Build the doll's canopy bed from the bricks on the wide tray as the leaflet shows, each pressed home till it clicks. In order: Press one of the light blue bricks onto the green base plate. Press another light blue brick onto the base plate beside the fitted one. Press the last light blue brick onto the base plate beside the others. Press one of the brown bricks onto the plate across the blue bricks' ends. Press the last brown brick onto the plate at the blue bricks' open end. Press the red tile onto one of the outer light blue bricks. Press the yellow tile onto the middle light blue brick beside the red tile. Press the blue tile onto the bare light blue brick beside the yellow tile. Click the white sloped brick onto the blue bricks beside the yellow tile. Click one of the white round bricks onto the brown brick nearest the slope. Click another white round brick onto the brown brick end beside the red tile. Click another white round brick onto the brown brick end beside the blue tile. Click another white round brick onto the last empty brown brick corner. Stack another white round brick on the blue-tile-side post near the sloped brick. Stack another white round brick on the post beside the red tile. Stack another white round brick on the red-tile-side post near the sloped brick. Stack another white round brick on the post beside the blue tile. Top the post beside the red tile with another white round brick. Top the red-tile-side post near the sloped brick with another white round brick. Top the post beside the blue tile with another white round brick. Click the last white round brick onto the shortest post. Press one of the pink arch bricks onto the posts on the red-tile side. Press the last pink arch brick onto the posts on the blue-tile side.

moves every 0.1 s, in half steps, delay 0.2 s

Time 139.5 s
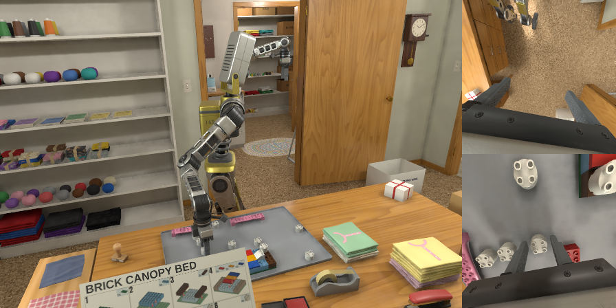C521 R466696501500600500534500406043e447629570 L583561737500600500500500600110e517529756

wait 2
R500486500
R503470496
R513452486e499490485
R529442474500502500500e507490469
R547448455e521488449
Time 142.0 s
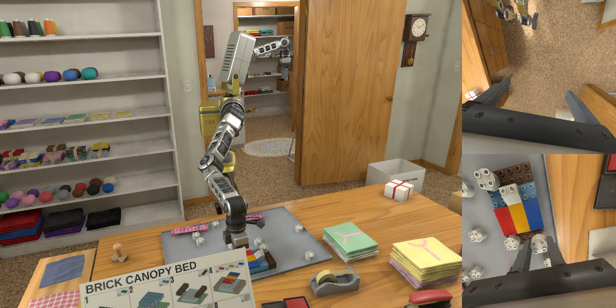C521 R498682469500600500531500405030e475620537 L583561737500600500500500600110e517529756

R500528500
R500526500
R500516500
hold
hold
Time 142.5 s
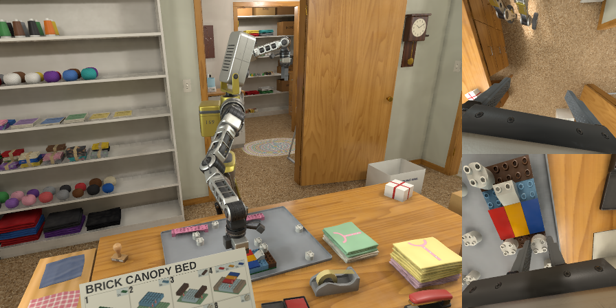C521 R498688469500600500531500405030e477621537 L583561737500600500500500600110e517529756

hold
R500504500
R500510500
R500516500
R500518500
R500520500
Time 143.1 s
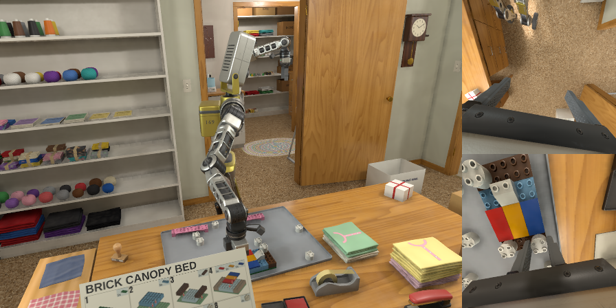C521 R498689469500600500531500405030e477621537 L583561737500600500500500600110e517529756

hold
hold
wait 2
R500506500
R500500500
hold
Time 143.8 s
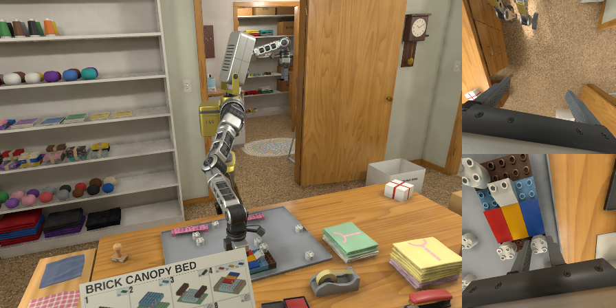C521 R498690469499600500531500405030e478621536 L583561738500600500500500600110e517529756

R500500500500500500511
hold
hold
hold
hold
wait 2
